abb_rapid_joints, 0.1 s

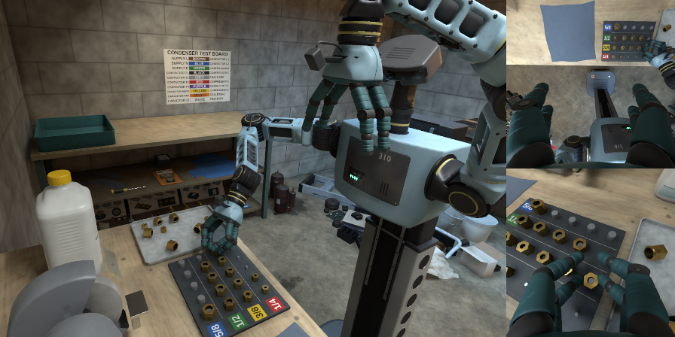R joints 85 63 -104 122 -140 42 -34, 531 -159 46, 65 31 -70, 44 -90 0, 17, tips 19 -17 131, 19 16 131, -19 17 131, -19 -17 131. L joints 156 15 -132 59 -30 111 -59, 443 157 452, 0 0 -100, 0 -100 0, 112, tips 19 66 131, 19 -66 131, -19 -66 131, -19 66 131. Torso joints 714. Base. Camera 819 489 581, -49 -78 -38, -86 52 5
T_ROB_R: MoveAbsJ [84.8,63.2,-103.8,121.6,-139.6,41.6,-34.5], vmax, fine, tool0;
T_ROB_R: g_MoveTo 16.6;
T_ROB_R: Set_thumb [18.6,-16.7,131.3];
T_ROB_R: Set_index [18.6,16.1,131.1];
T_ROB_R: Set_middle [-18.6,17.2,131.1];
T_ROB_R: Set_ring [-18.6,-17.2,131.3];
T_ROB_L: MoveAbsJ [155.8,15.3,-132.1,59.5,-30.0,111.3,-58.8], vmax, fine, tool0;
T_ROB_L: g_MoveTo 111.7;
T_ROB_L: Set_thumb [18.6,66.1,131.0];
T_ROB_L: Set_index [18.6,-66.1,131.0];
T_ROB_L: Set_middle [-18.6,-66.1,131.0];
T_ROB_L: Set_ring [-18.6,66.1,131.0];
Set_torso [713.7];
Set_base [0.0,0.0,0.0];

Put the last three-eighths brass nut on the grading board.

T_ROB_R: MoveAbsJ [84.0,63.1,-103.9,121.4,-140.7,41.2,-34.0], vmax, fine, tool0;
T_ROB_R: g_MoveTo 16.7;
T_ROB_R: Set_thumb [18.6,-16.7,131.6];
T_ROB_R: Set_index [18.6,16.6,131.5];
T_ROB_R: Set_middle [-18.6,10.2,129.1];
T_ROB_R: Set_ring [-18.6,-10.7,129.3];
Set_base [-0.1,0.0,0.0];
